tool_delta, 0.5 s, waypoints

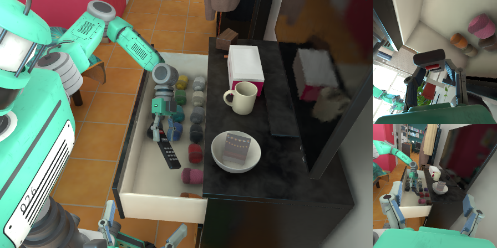R -53 508 250, 34 9 94, 94 -4 -34, 116. L -56 807 678, -1 67 -74, 76 50 43, 44. Base. Camera 1039, 2 73 68, 100 -3 0

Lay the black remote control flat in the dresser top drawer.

R500500500500500500500 L571525592503502569492 B500500500
